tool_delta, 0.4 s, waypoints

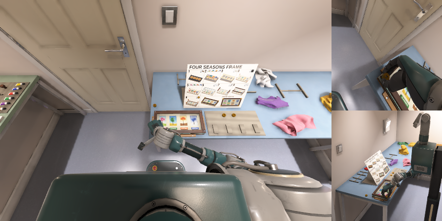R -73 663 205, -1 100 1, -47 -1 88, 15, tips 15 33 123, 23 61 124, 6 64 125, -10 40 62, -21 40 56. Base. Head 0 62. Camera 1495, 0 88 47, 100 0 0

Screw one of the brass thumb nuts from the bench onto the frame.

R500501499500499555486t502518494i499493498m500489496r500500496l500500497 B500500500
